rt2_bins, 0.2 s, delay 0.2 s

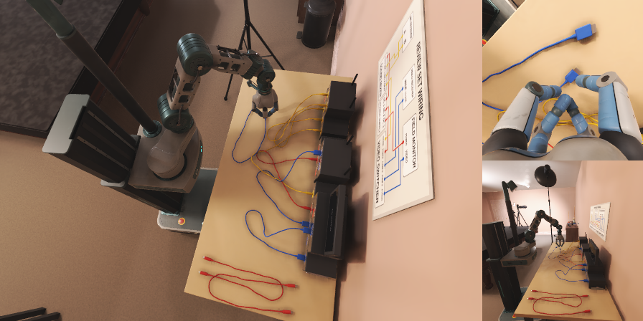R 451 306 66, 1 -8 -100, 100 8 1, 13, tips 0 -16 158, 45 0 158, 0 16 158, 7 0 143. Base. Camera 506 -336 1064, -13 36 -92, 99 11 -10

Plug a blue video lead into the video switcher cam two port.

0 128 128 122 128 128 132 235 128 128 128 128 128 128 128 128 128 128 128 128 128 128 128
